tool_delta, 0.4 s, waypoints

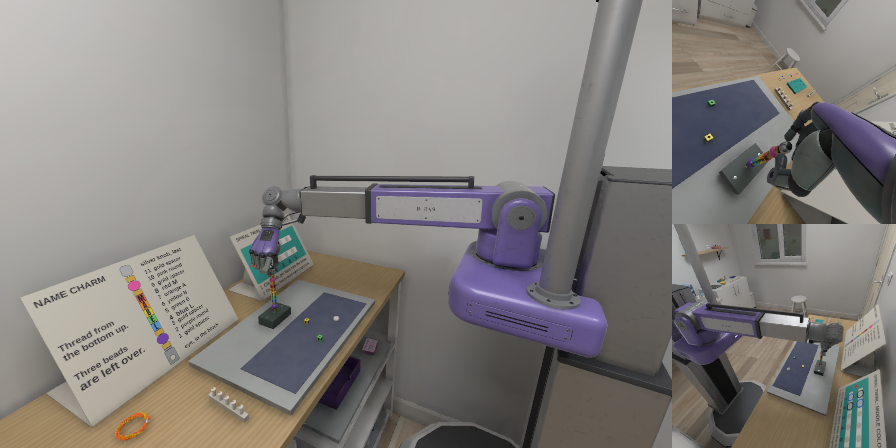R -192 427 851, -1 100 1, -16 1 -99, 8, tips 18 29 104, 18 67 105, 7 36 86, -8 31 78, -18 32 70. Camera 1398, 0 30 95, 100 0 0

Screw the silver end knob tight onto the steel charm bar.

R500502500499501433497t500504500i500497499m500500499r500500499l500500500
